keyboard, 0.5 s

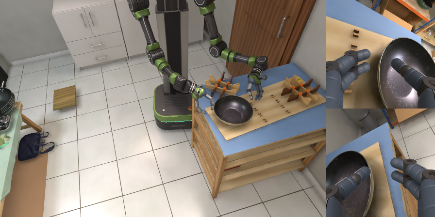R 184 1081 889, 43 59 -68, -89 42 -20, 32, tips 0 -25 146, 12 24 147, -12 24 147. L 485 1084 969, -6 61 -79, -86 -43 -27, 32, tips 0 25 146, 12 -24 147, -12 -24 147. Base. Camera 1206, -6 76 65, 100 8 0

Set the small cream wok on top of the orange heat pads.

R> d12 f2 s2 L> d2 r1 s3 k1 e1
